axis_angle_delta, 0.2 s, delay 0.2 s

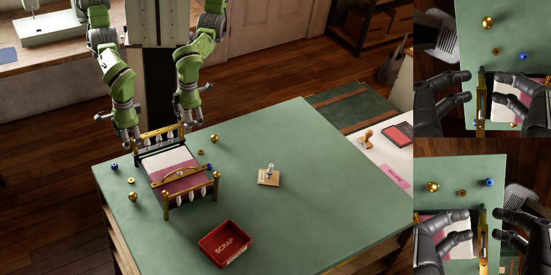R 459 -82 130, 0 0 -100, -90 -43 0, 31, tips 18 -25 131, 18 22 131, -18 23 131, -18 -23 131. L 367 113 129, 0 0 -100, 90 43 0, 31, tips 18 24 130, 18 -23 131, -18 -23 131, -18 23 131. Base. Camera 1485 97 1117, -72 5 -69, 4 100 3

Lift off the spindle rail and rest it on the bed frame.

right position: -0.1 0.0 -1.1; rotation: 0.24 -0.97 -0.07 0.3; gripper: 1.1; thumb: 0.0 1.0 0.0; index: 0.0 -0.9 0.0; middle: 0.0 -0.9 0.0; ring: 0.0 1.0 0.0
left position: -0.1 0.0 -1.1; rotation: -0.26 -0.96 0.04 0.2; gripper: 1.0; thumb: 0.0 -1.1 0.0; index: 0.0 0.9 0.0; middle: 0.0 0.9 0.0; ring: 0.0 -0.9 0.0
base: 0.0 0.0 0.0
